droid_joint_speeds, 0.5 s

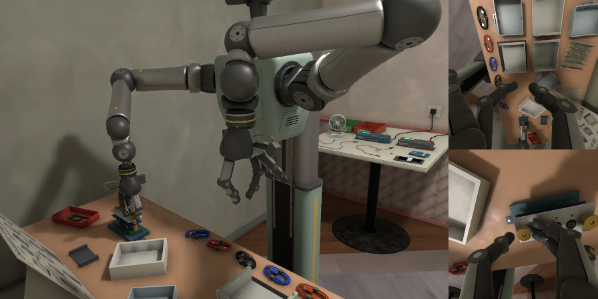R joints 95 43 -120 110 -64 -5 -115, 460 -229 94, -1 0 -100, 1 -100 0, 30, tips 0 -24 145, 23 24 147, 0 23 146, -23 103 129. L joints 144 59 -131 127 -82 24 -30, 414 323 345, 1 1 -100, 100 0 1, 18, tips 0 18 145, 23 -103 129, 0 -17 147, -23 -103 129. Torso joints 810. Base. Camera 814 805 645, -57 -76 -30, -79 61 -5

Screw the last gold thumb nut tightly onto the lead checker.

[-0.01, 0.00, -0.01, -0.01, 0.02, 0.00, 0.03, 0.96, 0.000, 0.019, -0.005, 0.000, -0.014, -0.003, 0.000, -0.017, -0.003, 0.000, -0.003, 0.003, -0.01, 0.00, 0.00, -0.01, 0.00, 0.00, 0.00, 0.85, 0.000, 0.000, 0.000, 0.000, 0.000, 0.000, 0.000, 0.000, 0.000, 0.000, 0.000, 0.000, 0.001, 0.000, 0.000, 0.000]
